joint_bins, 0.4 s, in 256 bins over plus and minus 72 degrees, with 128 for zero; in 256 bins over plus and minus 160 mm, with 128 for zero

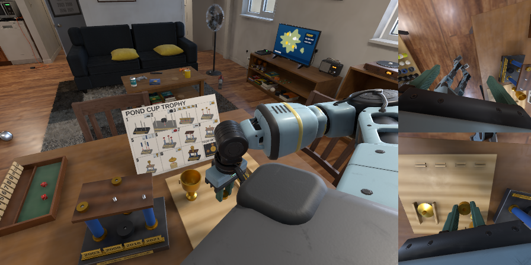R joints 85 83 -86 132 76 -79 -122, 317 -367 922, 0 0 -100, 14 99 0, 26. L joints 140 62 -87 130 -57 104 -67, 298 261 1200, 0 1 -100, 64 -77 -1, 110. Torso joints 478. Base. Head -46 37. Camera 124 -63 1414, 56 -57 -60, -72 -70 0

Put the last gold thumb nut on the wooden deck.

146 93 129 112 139 112 103 0 128 128 128 128 128 128 128 255 128 128 128 128 128 128
